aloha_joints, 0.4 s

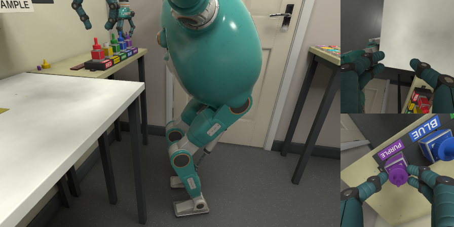R joints 111 123 -80 128 -73 85 166, 347 -424 908, 0 -1 -100, 72 69 -1, 31, tips 0 -24 145, 12 23 146, -12 25 146. L joints 131 95 -68 129 -57 100 58, 355 249 1015, 0 0 -100, 98 -17 0, 42, tips 0 30 146, 12 -29 147, -12 -29 146. Torso joints 365. Base. Camera 217 886 1056, -9 -88 -46, -100 10 1
[2.283, 1.660, -1.193, 2.254, -0.999, 1.753, 1.004, 0.34, 0.000, 0.030, 0.146, 0.012, -0.029, 0.147, -0.012, -0.029, 0.146, 1.940, 2.154, -1.396, 2.231, -1.277, 1.486, 2.893, 0.25, 0.000, -0.024, 0.145, 0.012, 0.023, 0.146, -0.012, 0.025, 0.146, 0.365, 0.000, 0.000, 0.000]

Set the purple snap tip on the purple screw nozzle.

[2.283, 1.660, -1.193, 2.254, -0.999, 1.753, 1.004, 0.34, 0.000, 0.030, 0.146, 0.012, -0.030, 0.147, -0.012, -0.029, 0.146, 1.975, 2.152, -1.297, 2.187, -1.205, 1.606, 2.890, 0.30, 0.000, -0.027, 0.145, 0.012, 0.027, 0.147, -0.012, 0.027, 0.146, 0.365, 0.000, 0.000, 0.000]
